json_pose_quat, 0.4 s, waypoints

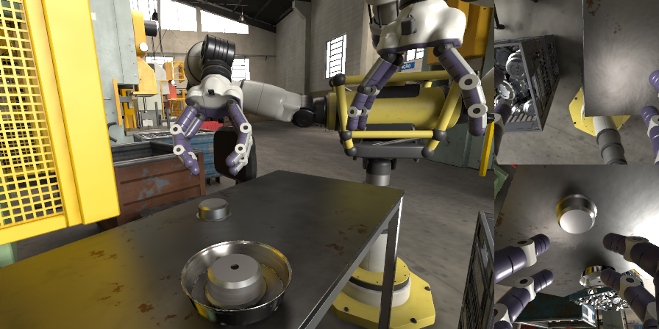R 756 -545 129, 52 11 -85, -21 98 0, 74, tips 29 -50 234, 29 50 235, -29 49 234, -29 -49 234. L 668 -98 215, 0 0 -100, -49 -87 0, 202, tips 29 117 235, 29 -117 235, -29 -117 235, -29 117 235. Camera 1321 -304 257, -94 -25 -22, -25 97 -3
{"right": {"position": [0.756, -0.545, 0.129], "rotation": [0.275, -0.102, 0.956, 0.028], "gripper": 0.074, "thumb": [0.029, -0.050, 0.234], "index": [0.029, 0.050, 0.235], "middle": [-0.029, 0.049, 0.234], "ring": [-0.029, -0.049, 0.234]}, "left": {"position": [0.668, -0.098, 0.215], "rotation": [0.002, 0.968, -0.251, 0.001], "gripper": 0.202, "thumb": [0.029, 0.117, 0.235], "index": [0.029, -0.117, 0.235], "middle": [-0.029, -0.117, 0.235], "ring": [-0.029, 0.117, 0.235]}}

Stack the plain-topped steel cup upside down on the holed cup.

{"right": {"position": [0.747, -0.549, 0.118], "rotation": [0.265, -0.097, 0.959, 0.028], "thumb": [0.029, -0.049, 0.234], "middle": [-0.029, 0.049, 0.235]}, "left": {"rotation": [0.000, 0.968, -0.251, 0.000]}}
